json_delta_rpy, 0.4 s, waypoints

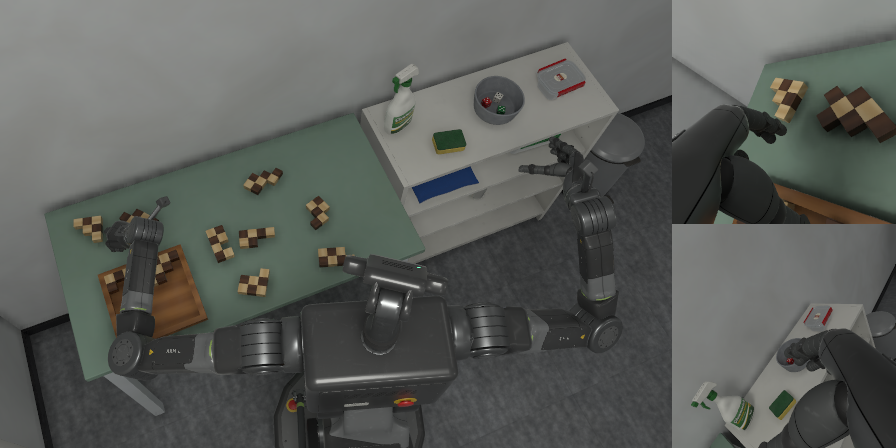R 401 -421 471, 67 60 -44, 63 -77 -9, 96, tips 15 -12 123, 21 106 124, 4 106 125, -13 107 122, -28 104 102. L 423 590 90, 0 0 -100, -50 -87 0, 95, tips 15 8 124, 24 -102 125, 6 -102 125, -10 -40 66, -22 -39 59. Base. Camera -336 146 1661, 44 -7 -89, -8 -100 3

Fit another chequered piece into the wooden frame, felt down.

{"right": {"position": {"x": 0.9, "y": -4.9, "z": -2.0}, "rotation": {"roll": -0.6, "pitch": -0.2, "yaw": -0.1}, "thumb": {"thumb_x": -0.1, "thumb_y": 0.1, "thumb_z": 0.0}, "index": {"index_x": 0.0, "index_y": -0.1, "index_z": 0.1}, "middle": {"middle_x": -0.1, "middle_y": -0.1, "middle_z": 0.0}, "ring": {"ring_x": -0.1, "ring_y": -0.1, "ring_z": 0.0}, "little": {"little_x": 0.0, "little_y": -0.1, "little_z": 0.1}}, "left": {"position": {"x": 0.6, "y": -3.3, "z": 2.0}, "rotation": {"roll": 0.0, "pitch": 0.1, "yaw": 0.2}, "thumb": {"thumb_x": 0.3, "thumb_y": 0.0, "thumb_z": 0.0}, "middle": {"middle_x": 0.0, "middle_y": -0.2, "middle_z": 0.0}, "ring": {"ring_x": 0.0, "ring_y": 0.0, "ring_z": 0.2}, "little": {"little_x": 0.4, "little_y": 0.2, "little_z": 0.2}}, "base": {"forward": -3.3, "left": 23.7, "turn_left": -1.5}}
